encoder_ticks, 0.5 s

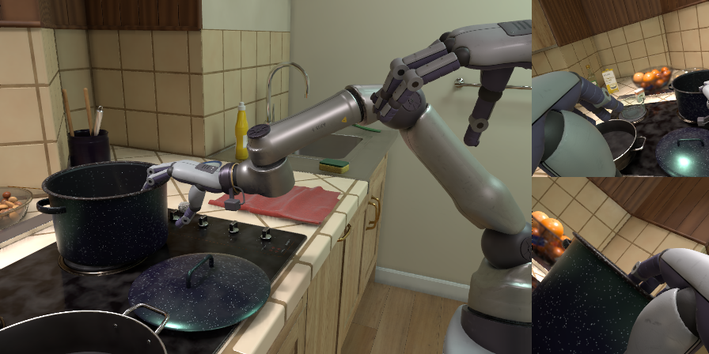R joints -26 42 80 61 -34 -73, 720 -45 119, 65 -3 -76, 76 5 65, 80, tips 16 4 137, 27 101 138, 5 99 138, -16 99 134. L joints -95 -23 119 -62 102 105, 237 162 373, 45 -24 -86, -87 -35 -35, 106, tips 17 12 136, 28 -115 137, 6 -116 138, -18 -116 134. Camera 276 712 464, 27 -91 -31, -96 -29 1
1753,2529,2953,2740,1659,1217,80,16,4,137,27,101,138,5,99,138,-16,99,134,964,1786,3405,1348,3214,3245,106,17,12,136,28,-115,137,6,-116,138,-18,-116,134

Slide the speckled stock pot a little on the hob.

1752,2522,2971,2723,1658,1236,67,16,15,137,27,101,138,5,87,138,-15,88,134,964,1786,3405,1348,3214,3245,106,17,12,136,28,-115,137,6,-116,138,-18,-116,134
